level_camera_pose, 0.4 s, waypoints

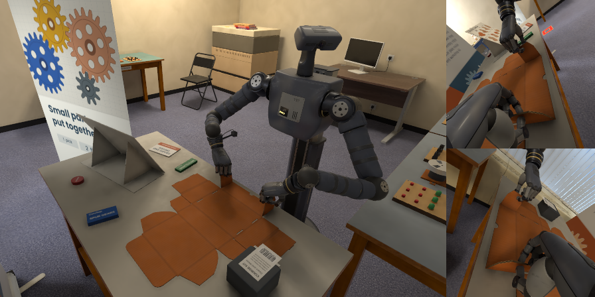R 31 705 992, 4 99 -10, 39 -11 -91, 0, tips 17 35 106, 20 51 107, 6 44 69, -10 40 64, -21 39 58. L 202 704 810, -10 99 4, 89 11 -45, 0, tips 18 -36 106, 19 -52 108, 6 -43 71, -10 -40 66, -22 -39 59. Base. Camera 1559, 1 49 87, 100 -3 0
R508676498504599490539489409000t500500500i500500500m500500500r500500500l500500500 L551676452490599504589511455000t500500500i500500500m500500500r500500500l500500500 B500500500

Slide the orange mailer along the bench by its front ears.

R508677498504599490539490409000t501508496i501493497m500500495r500500495l501500497 L551677452491599505589510456000t501493496i501508495m500499495r500500496l501499495
